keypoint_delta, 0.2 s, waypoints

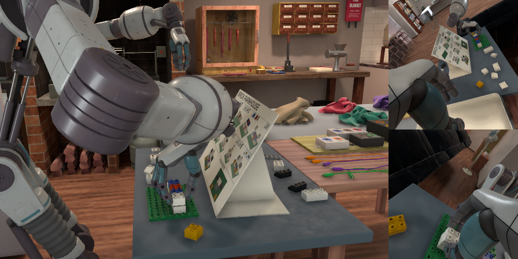R -49 393 817, 0 100 -1, -98 0 -19, 25, tips 21 34 152, 33 80 155, 10 80 154. L -66 118 1541, 0 100 0, -43 0 90, 46, tips 21 -25 153, 33 -91 155, 9 -91 154. Base. Camera 1224, 0 26 97, 100 2 0

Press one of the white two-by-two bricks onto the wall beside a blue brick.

R501508500485499497514499503t503528491i498486496m499487495 L502499500501501495497501503t500500500m500500500 B500500500
